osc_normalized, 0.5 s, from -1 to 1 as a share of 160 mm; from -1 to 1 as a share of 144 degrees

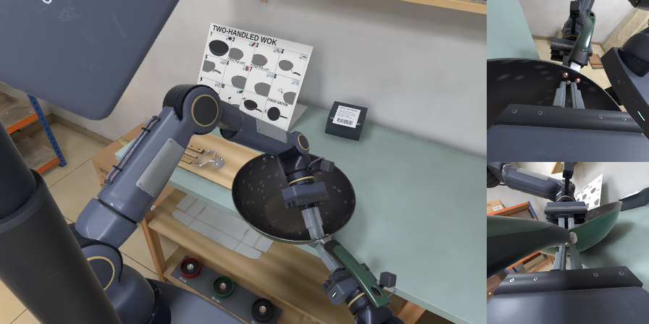R 424 -129 55, 54 84 7, 81 -50 -29, 7. L 444 -102 67, -58 -62 -53, -82 46 36, 9. Base. Camera -70 -199 746, 64 38 -67, 51 -86 0

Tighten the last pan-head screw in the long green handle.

[0.000, 0.000, 0.000, 0.000, 0.000, 0.000, 0.92, 0.008, -0.009, -0.002, -0.084, -0.111, -0.051, 0.88, 0.000, 0.000, 0.000]
